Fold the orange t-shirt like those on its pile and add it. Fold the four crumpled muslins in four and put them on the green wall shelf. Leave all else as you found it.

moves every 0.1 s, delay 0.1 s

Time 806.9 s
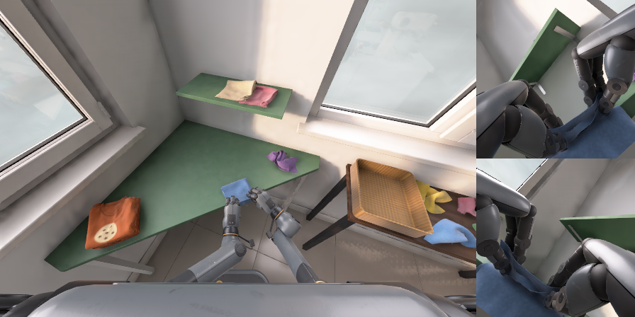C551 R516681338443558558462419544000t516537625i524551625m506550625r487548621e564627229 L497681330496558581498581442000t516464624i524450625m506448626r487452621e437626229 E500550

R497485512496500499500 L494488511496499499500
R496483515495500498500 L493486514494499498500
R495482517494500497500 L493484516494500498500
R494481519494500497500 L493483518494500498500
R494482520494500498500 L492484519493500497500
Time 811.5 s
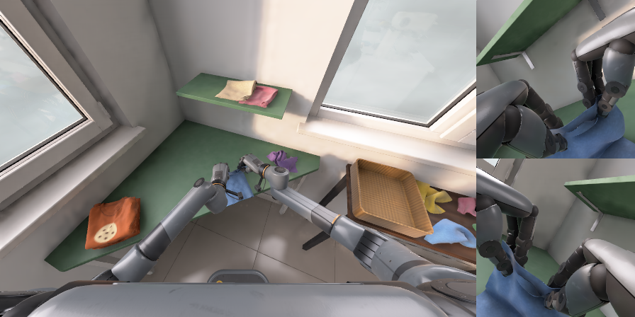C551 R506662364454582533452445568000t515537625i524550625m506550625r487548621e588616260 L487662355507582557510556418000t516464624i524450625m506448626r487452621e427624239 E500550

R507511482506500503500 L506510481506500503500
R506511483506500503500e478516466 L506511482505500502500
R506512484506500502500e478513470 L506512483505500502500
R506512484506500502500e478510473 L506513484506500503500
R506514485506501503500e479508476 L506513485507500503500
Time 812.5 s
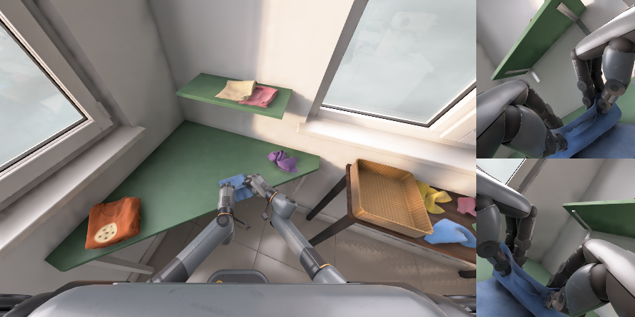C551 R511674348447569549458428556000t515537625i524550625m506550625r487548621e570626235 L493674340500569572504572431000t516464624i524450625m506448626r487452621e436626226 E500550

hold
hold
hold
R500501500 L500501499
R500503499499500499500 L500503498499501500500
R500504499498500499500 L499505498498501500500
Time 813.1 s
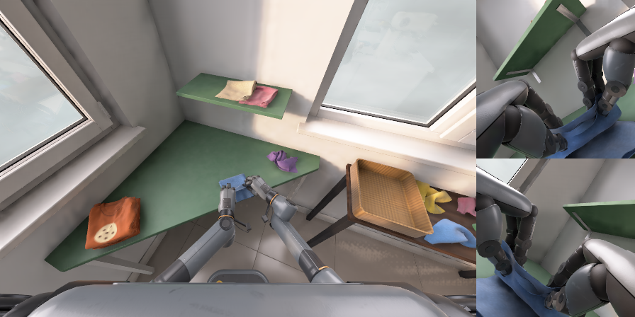C551 R512675348447569549457428555000t515537625i524550625m506550625r487548621e570626235 L493675339500569572504572431000t516464624i524450625m506448626r487452621e436626226 E500550

R500504498497500499500 L499505498498500500500
R500505498 L500505498498500499500
R500505498498500499500 L500505498498500499500
R500505499498499499500 L499505499498501500500
R501505499498499499500 L499505499498501500500
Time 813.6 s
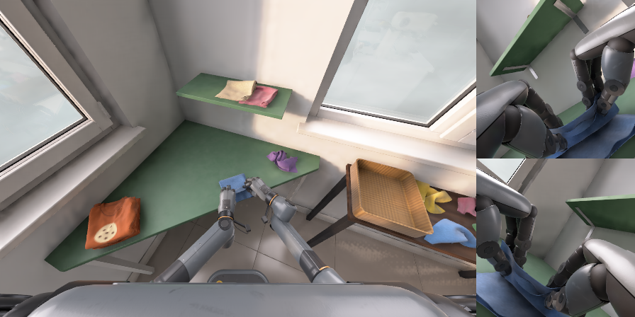C551 R511678347448572546456432558000t515537625i524550625m506550625r487548621e571626236 L493678338501572569504569428000t516464624i524450625m506448626r487452621e436626226 E500550

R501505499 L500505499
R500505499498500500500 L500506499499500499500
R500505499 L500506499498500499500
R500505499499500499500 L500505499
R500505499499500499500 L500505499499500500500
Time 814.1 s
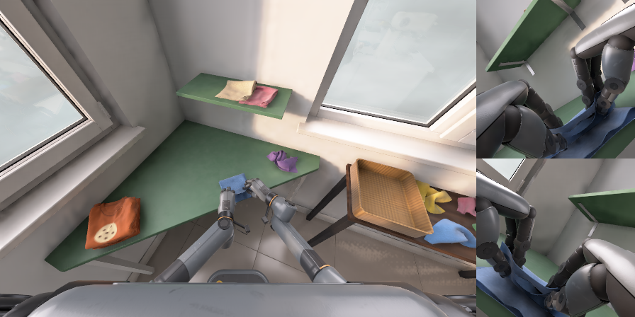C551 R512680346448574544455433560000t515537625i524550625m506550625r487548621e571626236 L493681338502574567505567426000t516464624i524450625m506448626r487452621e436626226 E500550

R500506500498500499500 L500505499499500499500
R500507500 L500505499498500499500
R501506500 L500505500
R500500500 L500500500500500500500
hold
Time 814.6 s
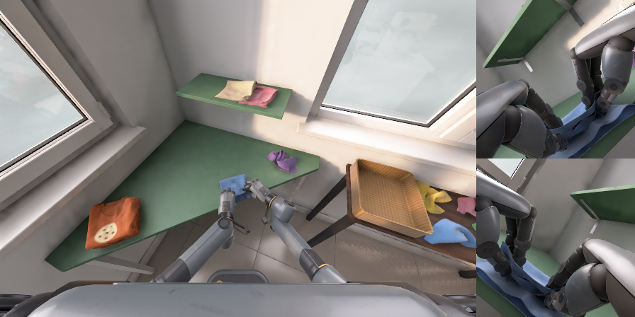C551 R512682346449575542455435561000t515538624i524550625m506551625r487548621e571626237 L493683338503575566506566425000t516464624i524450625m506448626r487452621e437626227 E500550

hold
hold
hold
hold
hold
hold
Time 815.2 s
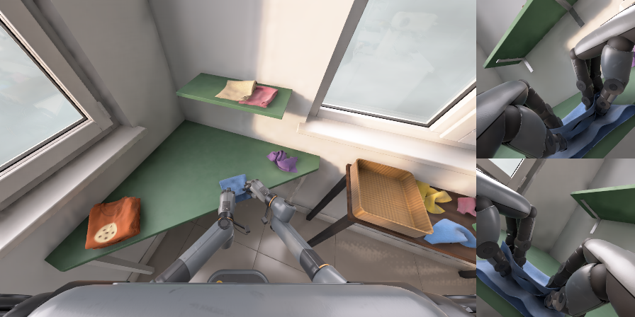C551 R512682346449575542455435561000t515538624i524550625m506551625r487548621e571626237 L493683338503575566506566425000t516464624i524450625m506448626r487452621e437626227 E500550

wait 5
R501500500
hold
R500501500 L500501500
R500501500
R501501499 L500501499
L500501498
R501501498 L501501497
R502501496 L501501496
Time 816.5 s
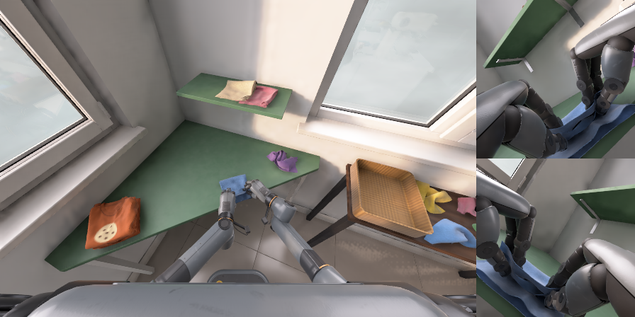C551 R512682346449575542455435561000t515538624i524550625m506551625r487548621e571626237 L493683337503575566506566425000t516464624i524450625m506447626r487452621e437626226 E500550

R502501495 L502501495
R502501495 L501501496
R502501496 L501501496
R502501497 L501501496
R502501496 L501501496
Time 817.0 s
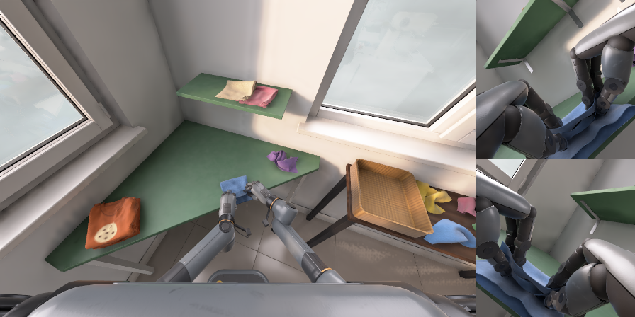C551 R513682343449575542455435561000t515538624i524551625m506551625r487548621e572626234 L494683335503575566506566425000t516464624i524450625m506448626r487452621e437626225 E500550

R502501496 L501501497
R501501497 L501501498
hold
L500501499
hold
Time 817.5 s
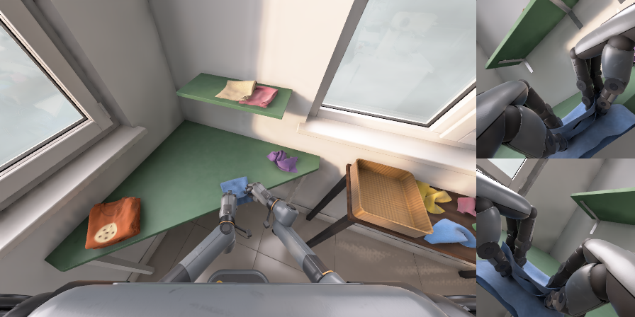C551 R513682342449575542455435561000t515538624i524550625m506551625r487548621e572626233 L494683334503575566506566425000t516464624i524450625m506447626r487452621e437626224 E500550

hold
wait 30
R501499499501501500500 L500499499501500501500
R501497498503501501500 L500497498503500502500
R501496497504500502500 L500497497504499502500
R502497497504500502500 L500498496504499502500
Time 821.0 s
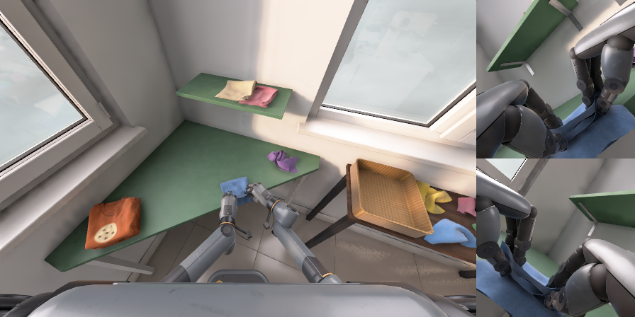C551 R513681341448573545456432559000t515538624i524550625m506551625r487548621e571626231 L494682333501572569504569428000t516464624i524450625m506448626r487452621e437626224 E500550

R503499496505501502500 L501499496505500502500
R503500495506501502500 L502500495505500502500
R503500494506500502500 L501500494506500503500
R503500494506500503500 L502500493506500503500
R502500495506500503500 L502500494506500502500
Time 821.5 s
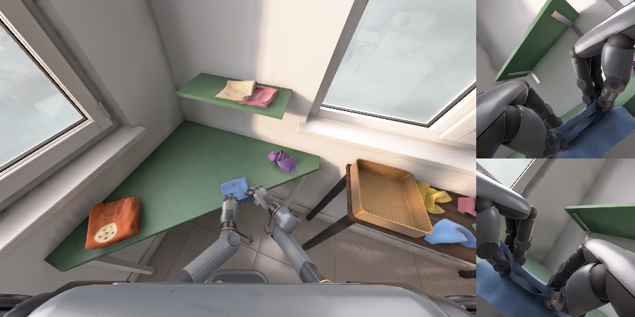C551 R514681339445565553460424552000t515538624i524550625m506551625r487548621e567626228 L495681330498565576501576435000t516464624i524450625m506448626r487452621e437626224 E500550

R502501497505500502500 L502501495505500502500
R502502497504500501500 L501501497505500502500
R502502497504500501500 L501501497504500502500
R502502498503500501500 L500502497503500501500
R501502499503500501500 L500503497503500501500
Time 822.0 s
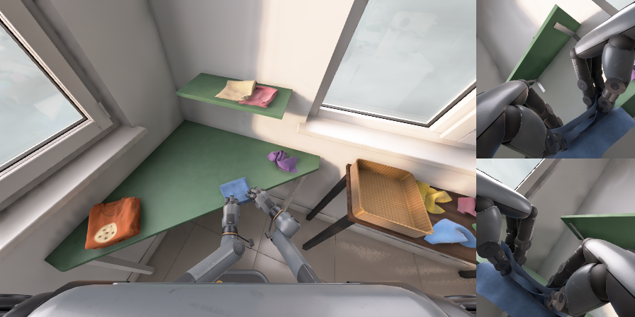C551 R515681337443559557462419546000t515538624i524550625m506551625r487548621e564627228 L496682329496559581499581441000t516464624i524450625m506448626r487452621e438626226 E500550

hold
hold
hold
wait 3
R500499500501499501500t504527488i499486493m500494496r500504501 L500500500t504472488i499514494m500508495r500496501
Rt502503498i501507501m500512501r498518503 L500499499t501495497i501493501m500489499r498481503
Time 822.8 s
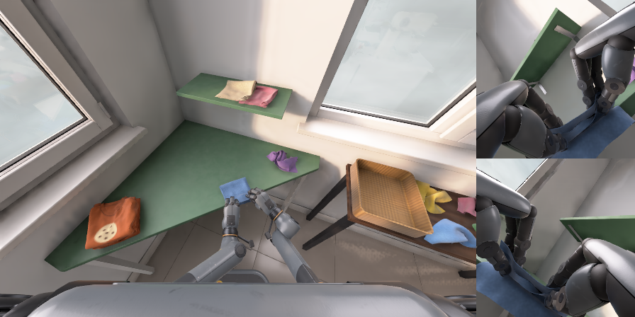C551 R515682337443558558463418544000t515538624i524550625m506551625r487548621e564627228 L496682328495557582498582443000t516464624i524450625m506448626r487452621e439626227 E500550

R501499499t501476500i503532502m500529502r497535501 L501497498501500500500t500523500i503467502m500472501r497463502
R501498498501500500500t502469501i503535501m500537500r497536499 L501497497t501534500i503464501m500464500r497463499
R500497497502500501500t500465500i503527499m500527498r498522498 L502497497501501501500t500534500i503473499m500474499r498477497
R500497496t500481498i501514497m500514497r499509498 L502497497501501501500t500518499i501485498m500487498r499490497
R500497495501499501500t500492499m500505499r500505499e506499497 L502498496502500500500t500506499i501494498
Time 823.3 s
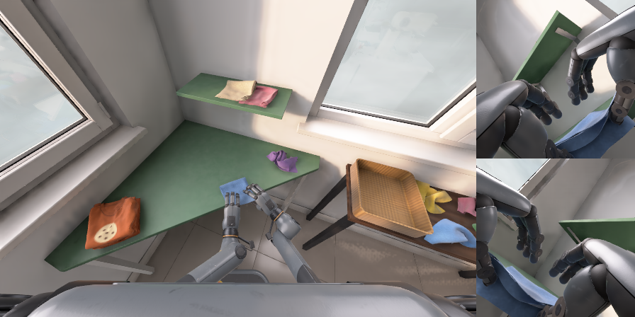C551 R516681336442555559464417542062t517508625i527585626m506587625r484587622e564627228 L497681327496556583497583444064t517494624i527415626m506412625r484412622e438626226 E500550

R501497495e508499496 L503498495r500498500
R502498495502500500500e507499496 L503498494501500501500
R502499494502500501500e505499496 L502498494501500501500
R502499494e505499496 L502499494502500501500
R502500494501500501500e504499496 L502500494
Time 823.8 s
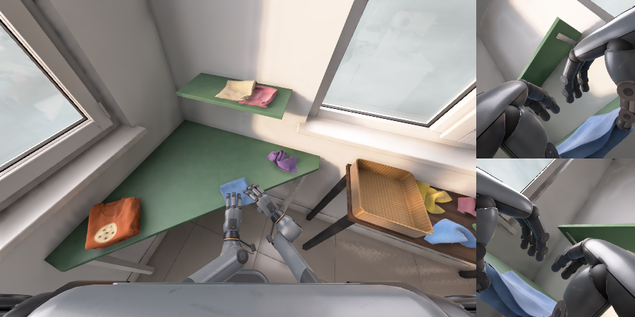C551 R516680333441553560464415540071t517503624i528590624m506591625r484590621e567626225 L498680325495554584497584446070t517497623i527410625m506410625r483409621e439626225 E500550

R502501493e503499496 L503501494502500501500
R502502493502500500500e501499496 L503501493
R503502494502500500500 L502501494501500500500
R502503495502500501500 L501503495502500500500
R502505496502500501500 L501506496502500501500
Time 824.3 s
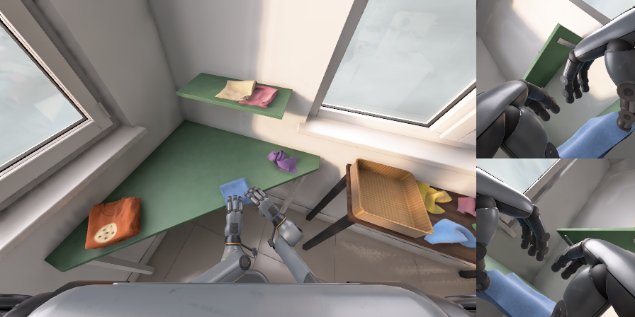C551 R518680330440551562465414537071t517503624i528590624m506591625r484590621e568626224 L499680321494552586496585448070t517497623i527410625m506410625r483409621e440626224 E500550

R501508497502500501500 L501508496502500501500
R501511498502500501500 L501510497502500501500
R500512499 L500512499502500501500
R499512502 L499512502
R498512505500500500500 L498511505
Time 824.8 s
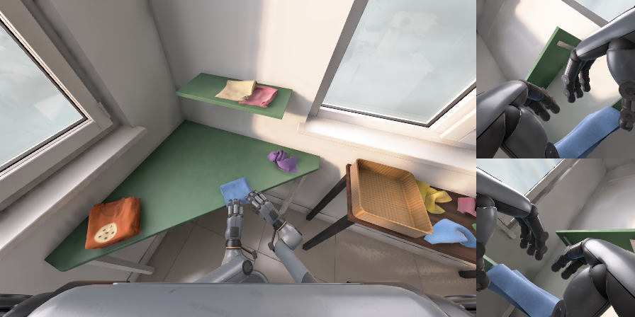C551 R518685328439548564467412534071t517503624i528590624m506591625r484590621e566627228 L499685320493548587494587452070t517497623i527410625m506410625r483409621e443627228 E500550

R496511508 L497510508
R495508510 L497509510
R495505511 L497506511
R496503512 L496503512
R495502512 L495501513
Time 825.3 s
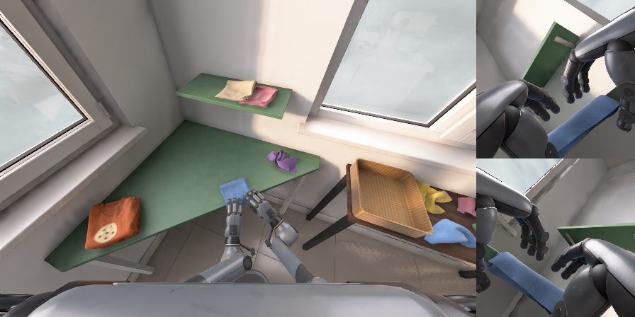C551 R516690333439548564467412534071t517503624i528590624m506591625r484590621e563627237 L498690325493548588494587452070t517497623i527410625m506410625r483409621e446627233 E500550

R494501513 L494501513
R494500513 L494501513
R495500513 L495500513
R495501513 L495500513
R495500513 L495500512
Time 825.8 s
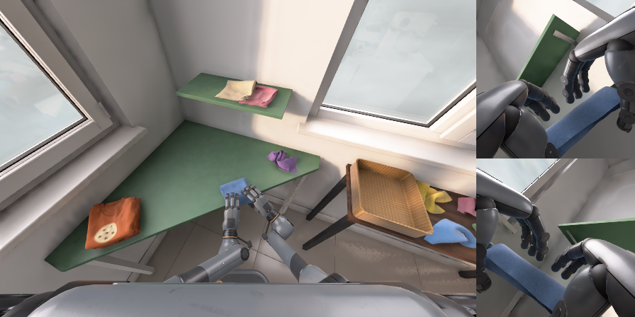C551 R513690340439548564467412534071t517503624i528590624m506591625r484590621e560626245 L495690332493548587494587452070t517497623i527410625m506410625r483409621e446627237 E500550

R497500508 L497500508
hold
hold
hold
hold
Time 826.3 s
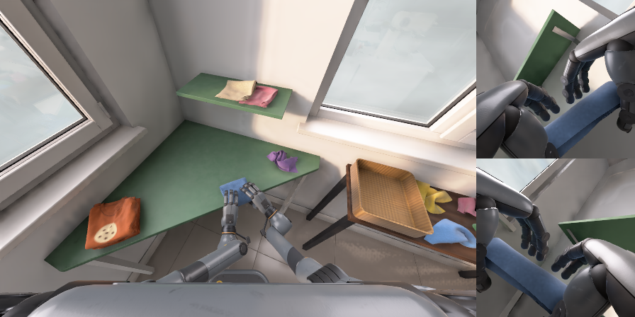C551 R512690343439548564467412534071t517503624i528590624m506591625r484590621e559626248 L494690335493548587494587452070t517497623i527410625m506410625r483409621e446627238 E500550

hold
R500500501
R500500501
hold
R500500500
hold
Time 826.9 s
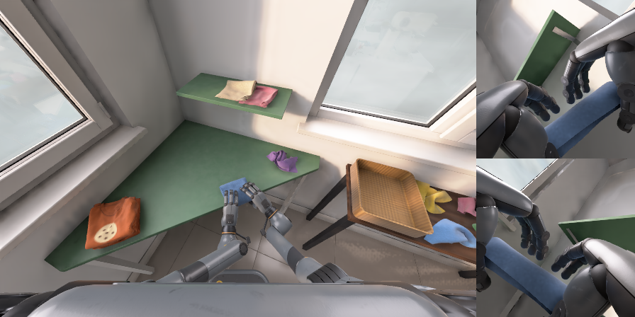C551 R512690343439548564467412534071t517503624i528590624m506591625r484590621e559626248 L494690334493548587494587452070t517497623i527410625m506410625r483409621e446627238 E500550

hold
R500500501 L499500501
R499500503 L499499503
R498500504 L498499505
R498500504 L498499506e498499507
R498499504 L498499505e497499506
R498497503 L499497503
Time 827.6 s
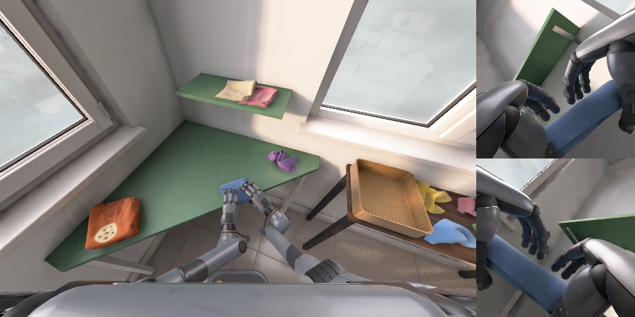C551 R511690345439548564467412534071t517503624i528590624m506591625r484590621e558625250 L493690337493548587494587452070t517497623i527410625m506410625r483409621e445627240 E500550

R499496501 L499496501
R500495500 L500495500
R500494500 L500494500
R501495499501501500500 L501495500
R502497497 L501497498t500498500
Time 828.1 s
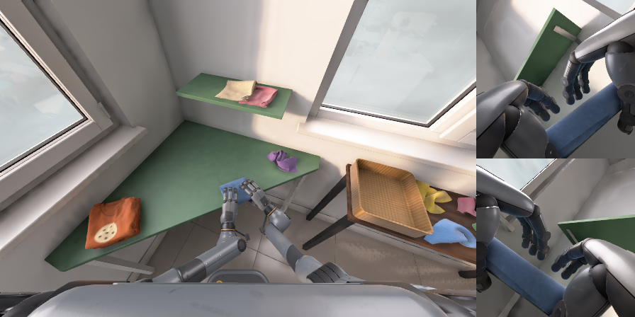C551 R511687345440548564467412534071t517503624i528590624m506591625r484590621e559626247 L493688337493548587494587451072t517498623i527410625m506410625r483409621e443627239 E500550

R501498496500500500500 L502498496
R502499495 L502499495
R502499494 L502499494t499497500
R502498495 L502498494
R501497495 L502497495t499498501
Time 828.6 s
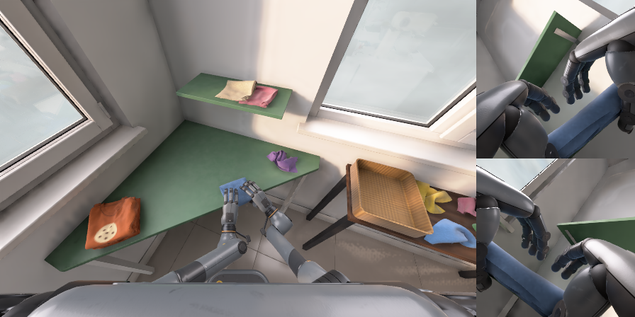C551 R512687343440548564467412534071t517503624i528590624m506591625r484590621e561627244 L494687334493548587494587452070t517497623i527410625m506410625r483409621e443627237 E500550

R501497495 L502496495t500498501
R502496495 L501496495
R502496496 L501496496
R502495496 L502495497t500496500
R501495497 L501495497
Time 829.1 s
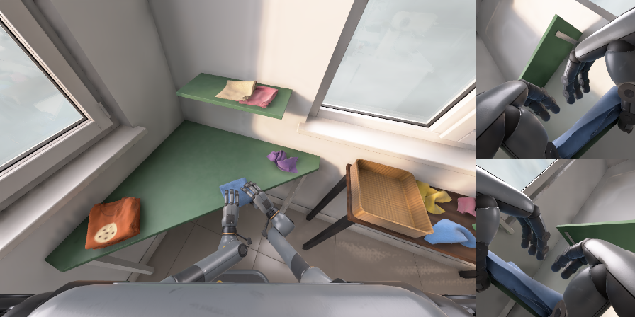C551 R513685341440548564467412534071t517503624i528590624m506591625r484590621e562627239 L495685332493548587494587452071t517498624i527410625m506410625r483409621e442627234 E500550

R501495497 L501495498
R500495498 L501495498t500498500
R500494499 L500495498t500501500
R500495499 L500496499t500502500
R500496499 L500495500
